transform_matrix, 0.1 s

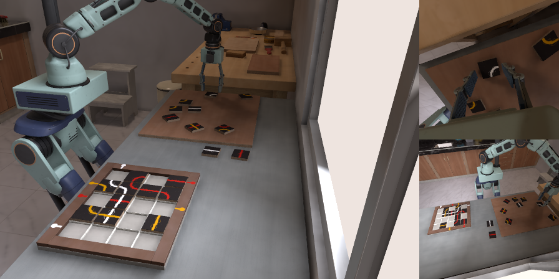R 475 449 56, 0 0 -100, 100 -5 0, 70. Base. Camera 761 -1087 573, -17 88 -45, 98 19 2
matrix: 0.049 0.999 -0.003 0.475 0.999 -0.049 -0.005 0.449 -0.005 -0.003 -1.000 0.056; gripper: 0.070
base: 0.000 0.000 0.000

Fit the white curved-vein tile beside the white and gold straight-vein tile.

matrix: 0.050 0.999 -0.003 0.476 0.999 -0.050 -0.004 0.449 -0.004 -0.003 -1.000 0.050
